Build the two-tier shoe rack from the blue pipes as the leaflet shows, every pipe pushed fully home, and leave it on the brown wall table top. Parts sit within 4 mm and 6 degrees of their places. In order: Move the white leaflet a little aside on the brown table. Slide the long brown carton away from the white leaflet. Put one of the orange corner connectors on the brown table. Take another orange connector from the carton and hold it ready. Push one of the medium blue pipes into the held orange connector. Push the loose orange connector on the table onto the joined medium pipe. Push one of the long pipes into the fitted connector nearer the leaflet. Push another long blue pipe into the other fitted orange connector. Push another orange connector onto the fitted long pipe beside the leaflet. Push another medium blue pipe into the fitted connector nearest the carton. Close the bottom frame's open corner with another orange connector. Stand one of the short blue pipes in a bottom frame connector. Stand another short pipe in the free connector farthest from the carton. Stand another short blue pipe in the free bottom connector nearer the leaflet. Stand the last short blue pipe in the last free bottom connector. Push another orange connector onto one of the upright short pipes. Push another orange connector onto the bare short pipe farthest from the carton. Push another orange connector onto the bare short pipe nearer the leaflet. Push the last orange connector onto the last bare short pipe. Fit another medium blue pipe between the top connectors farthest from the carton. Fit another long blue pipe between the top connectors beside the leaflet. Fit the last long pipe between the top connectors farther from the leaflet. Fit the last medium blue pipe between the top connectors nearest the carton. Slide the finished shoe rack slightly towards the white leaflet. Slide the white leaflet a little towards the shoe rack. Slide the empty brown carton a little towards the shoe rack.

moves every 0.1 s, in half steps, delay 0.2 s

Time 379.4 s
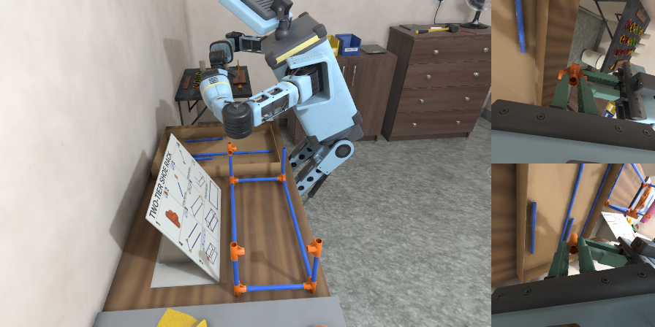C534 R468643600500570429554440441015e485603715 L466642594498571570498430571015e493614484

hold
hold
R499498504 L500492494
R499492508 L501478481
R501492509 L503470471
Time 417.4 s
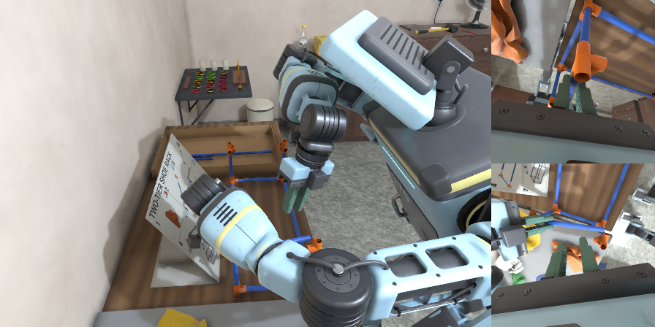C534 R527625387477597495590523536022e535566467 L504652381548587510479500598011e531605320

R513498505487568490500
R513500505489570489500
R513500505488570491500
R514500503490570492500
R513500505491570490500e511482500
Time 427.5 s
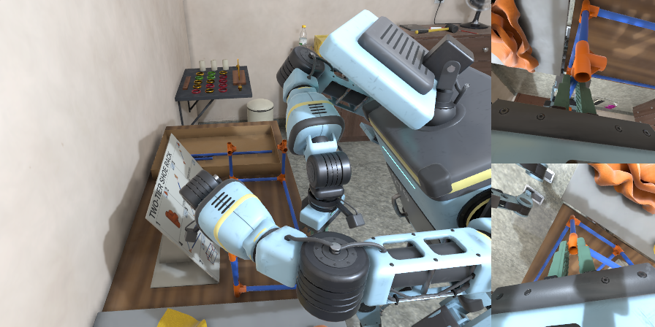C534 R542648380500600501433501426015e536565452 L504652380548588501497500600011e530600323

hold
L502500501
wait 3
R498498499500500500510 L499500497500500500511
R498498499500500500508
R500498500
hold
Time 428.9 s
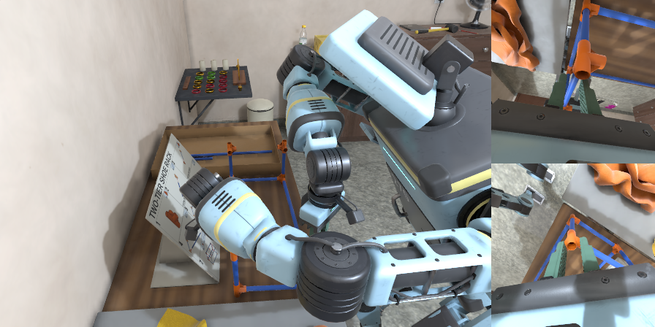C534 R541643381499600501433501425019e537563454 L503648379548588501497500600022e531598323

R466512592500488506500e503494587 L499482502
R464518600499488508500
R464518600501488509500
R464520600501488509500
R463520601501488509500
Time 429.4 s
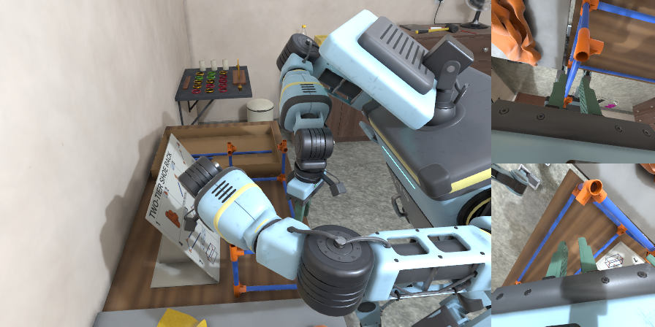C534 R532645406492600500442496419019e538562478 L504644380548588501497500600022e531596323

R465520602503488508500e527514592
R465520600503488508500e533514588
R464518600503488510500e534534595
R464518600503488510500e538550601
R465520602503488508500
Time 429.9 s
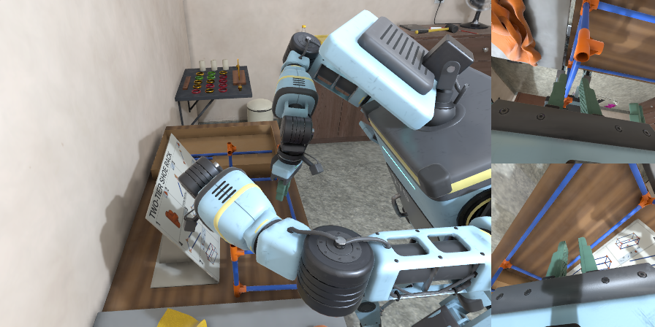C534 R523650433484599500453492412019e546568504 L504644379548588501497500600022e531596323

R463520601503488510500e553550585
R464520600503488510500e557556580
R465520600503488510500
R463518601503488510500
R463518601503488510500
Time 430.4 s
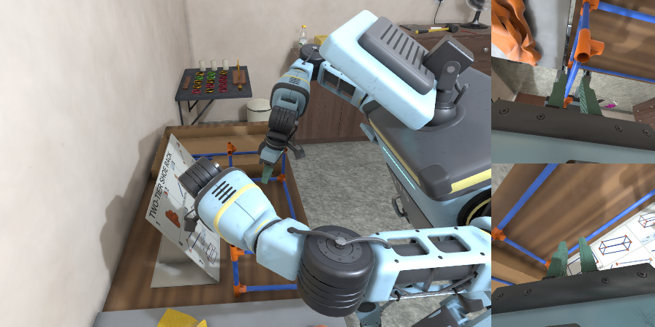C534 R513656461476597499464491407019e562583528 L504644379548588501497500600022e531596323

R464518600505488508500
R465518600505488508500
R463518601503488510500
R463520601503488510500
R465520600505488510500
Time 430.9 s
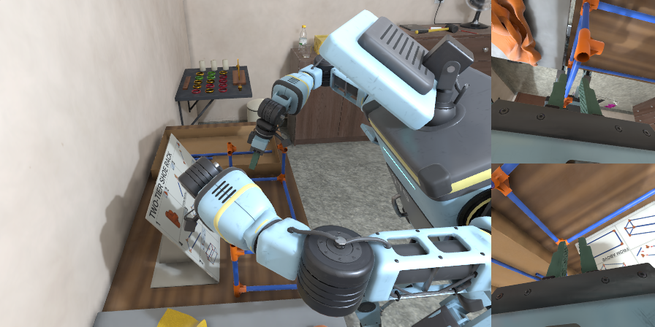C534 R503661489469595499476491403019e578593539 L504644379548588501497500600022e531596323

R464518600505488510500
R464516600505488508500
R463516601505490508500
R465518602505490510500
R465518600506488511500
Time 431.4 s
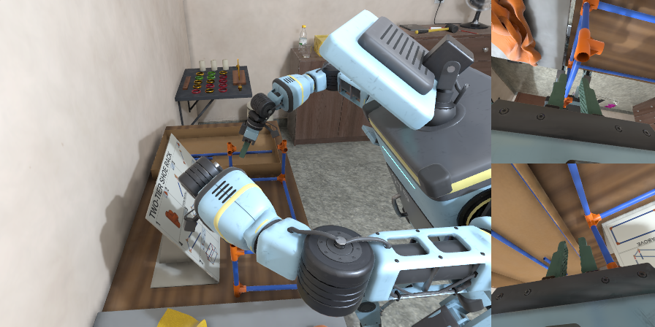C534 R493666517461592498488493401019e586599542 L504644379548588501497500600022e531596323

R464518600507488509500e490500498
R464518600505488508500e481498493
R464516600506490511500e473504492 L498500499
R468520595507490509500
R469524585505490508500
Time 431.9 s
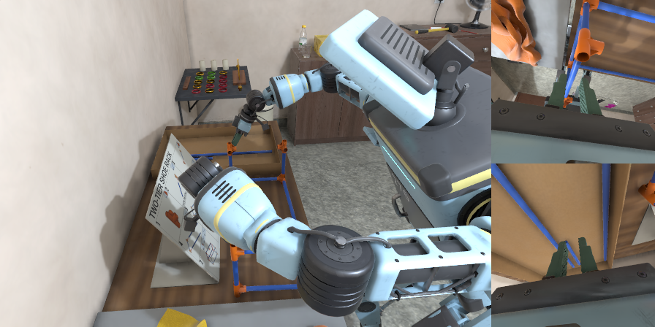C534 R484671542455589498499497400019e584600542 L504644379548588501497500600022e531596323

R481534555504494506500
R491542522
R499528504
R498510499
hold
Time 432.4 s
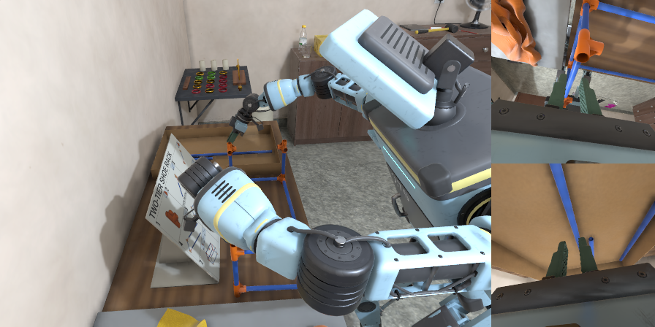C534 R478680558450587498504500400019e575604539 L503644379548588501498500600022e531596323

hold
R502522494500498500500
R503544493
R500546494
R499536497
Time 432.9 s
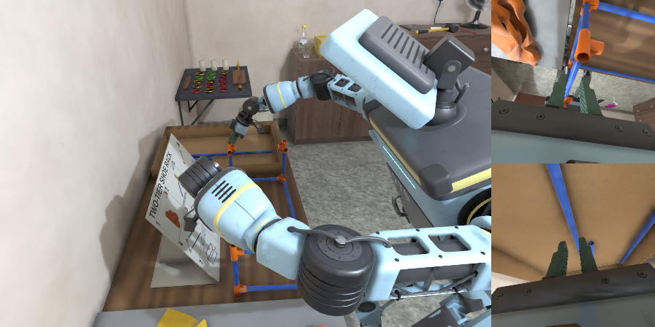C534 R479685557450587497505500400019e574606538 L504644379548588501498500600022e531596323

R501532498
R500528500
R500516500
R500508500
hold
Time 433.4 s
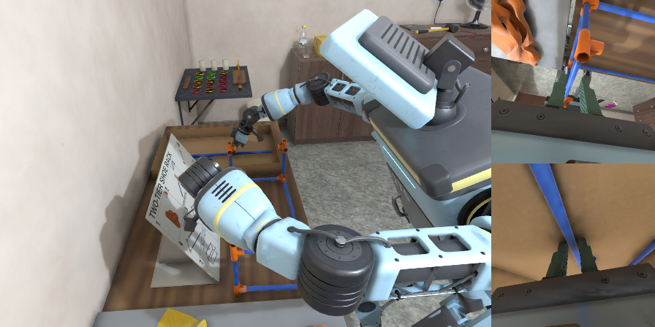C534 R479692556450586497505500400019e572610537 L504644379548588501498500600022e531596323

hold
R500508500501500498481
hold
hold
hold
hold
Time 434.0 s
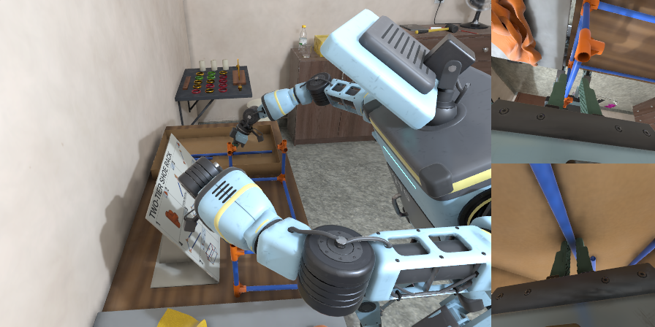C534 R479692556450587497505500400011e572610537 L504644379548588501498500600022e531596323

hold
R500486500
R500462500
R500442500
R503438499
R501434498e518470509
R500428500
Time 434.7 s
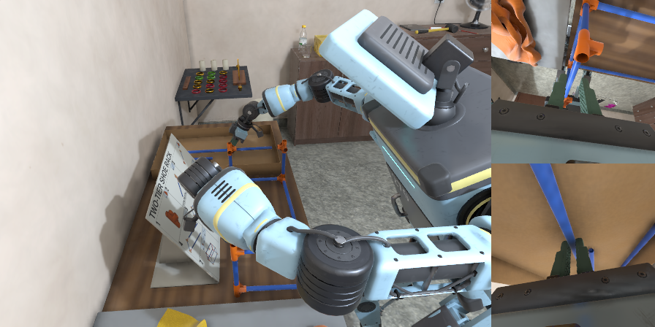C534 R479684556450587498505500400011e575606538 L503644380548588501498500600022e531596323

R498412499
R500400500
R500394500
R500394500
R498394499498500499500
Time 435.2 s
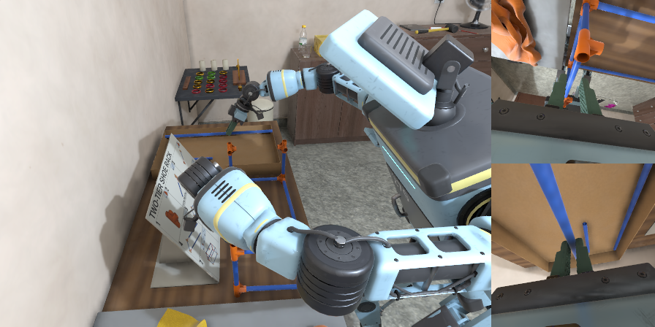C534 R479659556450587498505501400011e581598541 L504644379548588501498500600022e531596323

R499394497e500470496
R500394496500498500500e496466494
R499394491500496500500e488464491
R503404471501490496500
R506416446502480494500
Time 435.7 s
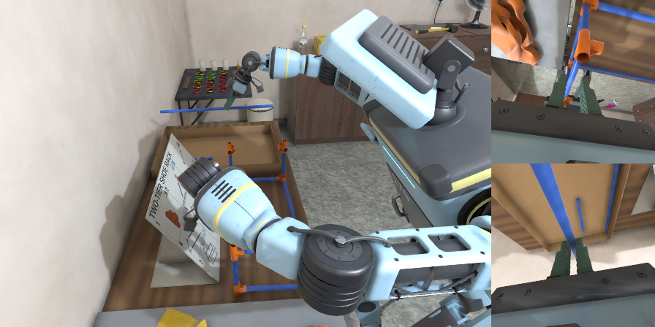C534 R479629556450587497506500400011e581590540 L503644379548588501497500600022e531596323

R508444419503470493500
R509470400503464493500
R512488391503460493500
R513498389503458493500
R511502388500456494500
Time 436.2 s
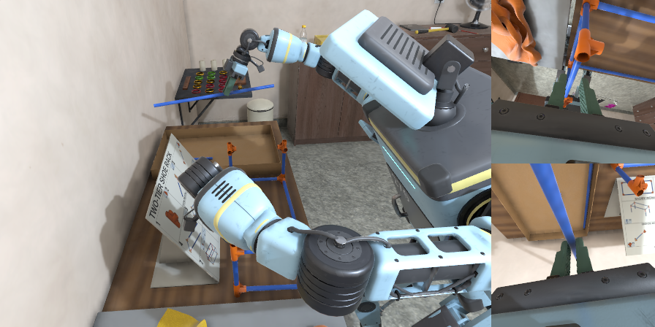C534 R481613536457590488530502405011e578585538 L503644379548588501498500600022e531596323

R512502387498456495500
R513500389497458497500
R513500389499458497500 L498498499497496501500
R513500389496458499500 L490492498489478511500
R513500389496458500500e473486481 L480486497481460522500
